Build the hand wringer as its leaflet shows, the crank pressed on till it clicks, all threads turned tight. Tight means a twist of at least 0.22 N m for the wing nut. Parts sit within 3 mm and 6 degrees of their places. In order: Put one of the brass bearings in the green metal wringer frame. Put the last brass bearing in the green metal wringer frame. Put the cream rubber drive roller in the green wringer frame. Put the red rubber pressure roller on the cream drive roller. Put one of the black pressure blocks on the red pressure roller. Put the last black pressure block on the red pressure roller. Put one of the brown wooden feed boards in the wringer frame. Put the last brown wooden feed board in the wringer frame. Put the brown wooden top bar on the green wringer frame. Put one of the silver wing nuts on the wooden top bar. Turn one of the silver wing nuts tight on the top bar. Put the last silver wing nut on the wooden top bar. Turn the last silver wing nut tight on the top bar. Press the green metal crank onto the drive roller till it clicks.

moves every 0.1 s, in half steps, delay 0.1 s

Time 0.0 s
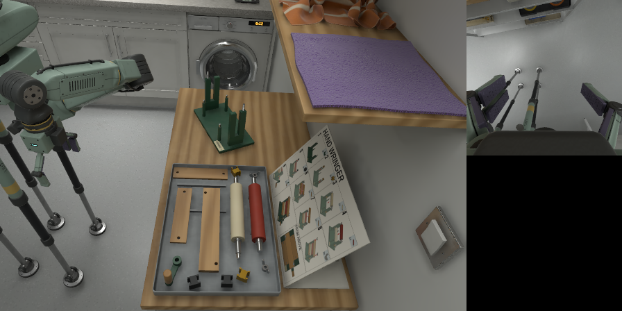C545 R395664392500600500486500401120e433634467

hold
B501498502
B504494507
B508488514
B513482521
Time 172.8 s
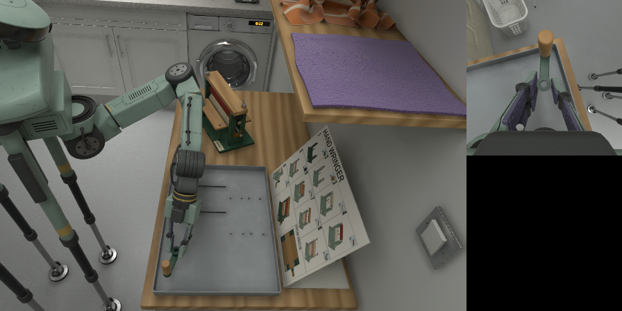C545 R476701355487587452403500525024e469644474

hold
B499498500
B495492501
B489484501
B483475501
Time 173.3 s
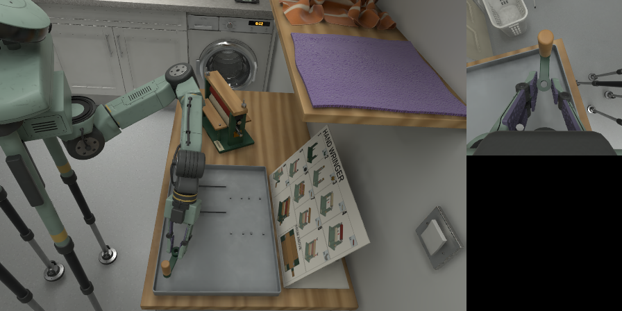C545 R476701354487587452403500525024e469644473

B479469501
B476465502
B475464502
B476465502
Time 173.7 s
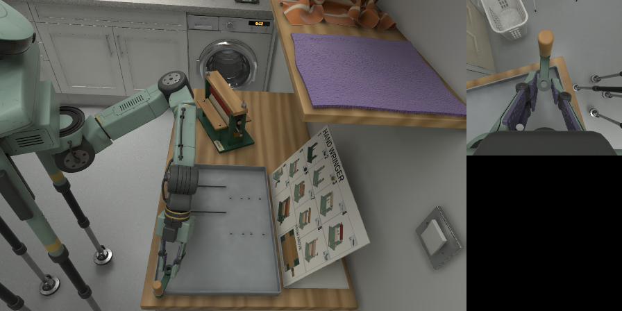C545 R473701339488587452403500525024e465644458

B478468502
B482473502
B486480502
B492488501
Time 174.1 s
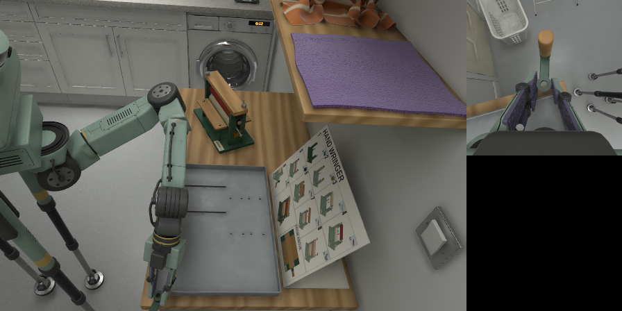C545 R469701322488587452403500524024e460644440

hold
hold
hold
hold
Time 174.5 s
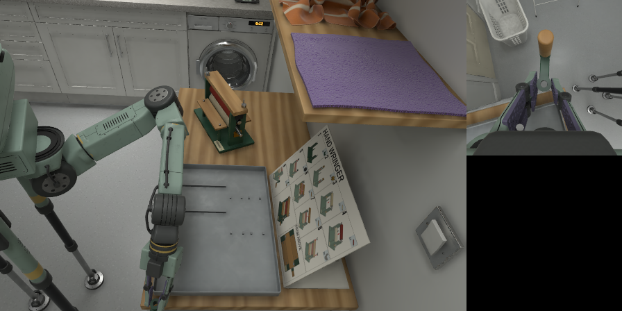C545 R469701320488587452403500524024e460644439

hold
hold
R501486501
R501472504
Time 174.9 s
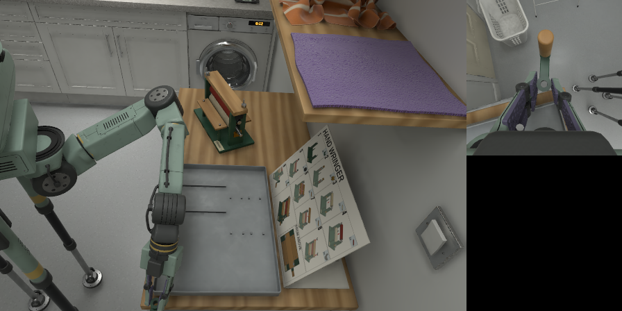C545 R468701320488587452403500524024e460644439

R506460513504498499500
R513456526509496498500
R524468551516492497500e486490515
R535484576524490497500e485496519
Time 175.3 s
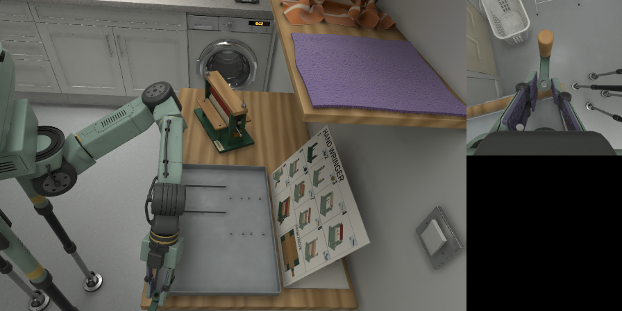C545 R470693323490588454403500522024e457640440

R543494593531486496500e485500522
R548500605536484495500e482496522
R550500611536484495500e486502520
R553500613537484496500e485492516
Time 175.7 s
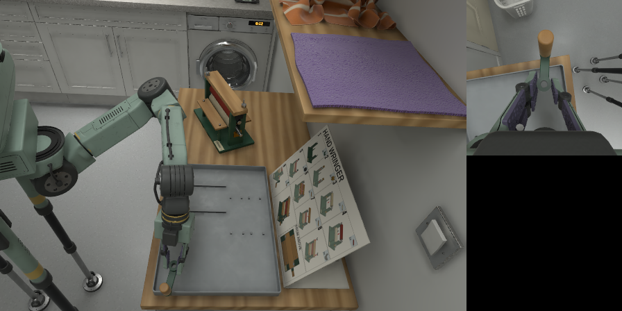C545 R479691342496596473401500513024e454640445

R550502611538484498500e487486509
R552502612538484498500e493498507
R550500611537484499500
R550500611538484501500
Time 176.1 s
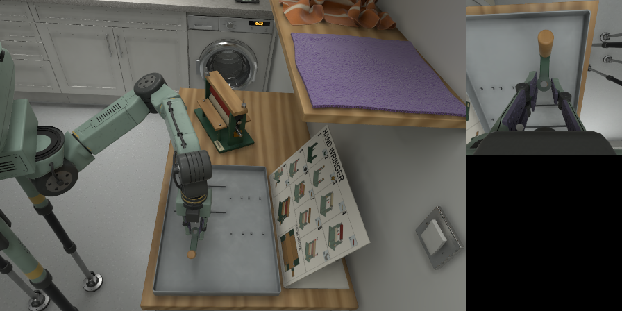C545 R490691367500600500400500501024e451639448

R550498611540484502500
R550498611538484504500e493472490
R549500609537486502500e496474487
R550498613538484504500e502482485
